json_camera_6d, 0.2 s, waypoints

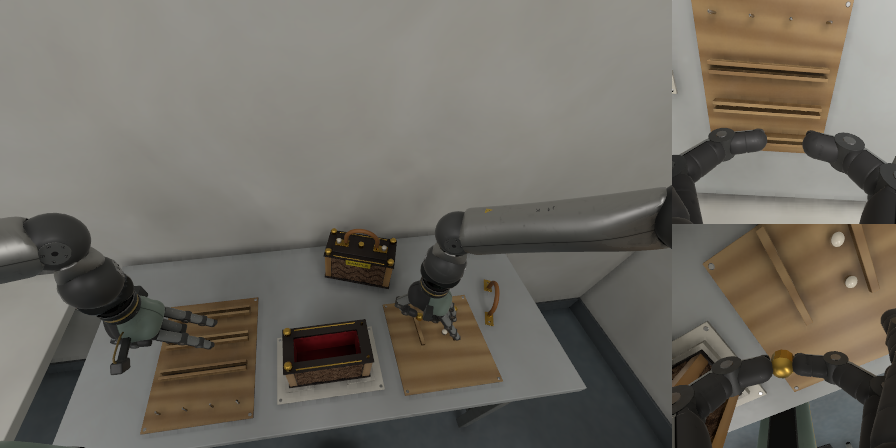R 205 228 754, 0 66 75, 95 22 -20, 12, tips 0 -17 128, 23 79 145, 0 13 130, -23 89 140. L -355 239 623, 0 66 75, -99 10 -9, 25, tips 0 23 129, 23 -102 129, 0 -20 130, -23 -102 129. Base. Camera 828, 0 -66 -75
{"right": {"position": [0.205, 0.228, 0.754], "rotation": [0.299, -0.716, 0.631, 0.954, 0.222, -0.200], "gripper": 0.012, "thumb": [0.000, -0.017, 0.128], "index": [0.023, 0.079, 0.145], "middle": [0.000, 0.013, 0.130], "ring": [-0.023, 0.089, 0.140]}, "left": {"position": [-0.355, 0.239, 0.623], "rotation": [0.128, 0.741, -0.659, -0.992, 0.095, -0.086], "gripper": 0.025, "thumb": [0.000, 0.023, 0.129], "index": [0.023, -0.102, 0.129], "middle": [0.000, -0.020, 0.130], "ring": [-0.023, -0.102, 0.129]}, "base": [0.000, 0.000, 0.000]}

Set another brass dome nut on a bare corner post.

{"right": {"position": [0.168, 0.227, 0.746], "rotation": [-0.080, -0.748, 0.659, 0.997, -0.062, 0.051], "gripper": 0.000, "thumb": [0.000, -0.011, 0.125], "index": [0.023, 0.079, 0.145], "middle": [0.000, 0.003, 0.124], "ring": [-0.023, 0.090, 0.140]}, "left": {"position": [-0.356, 0.239, 0.624], "rotation": [0.128, 0.741, -0.659, -0.992, 0.096, -0.086], "gripper": 0.025, "thumb": [0.000, 0.023, 0.129], "index": [0.023, -0.102, 0.129], "middle": [0.000, -0.021, 0.130], "ring": [-0.023, -0.102, 0.130]}, "base": [0.000, 0.000, 0.000]}
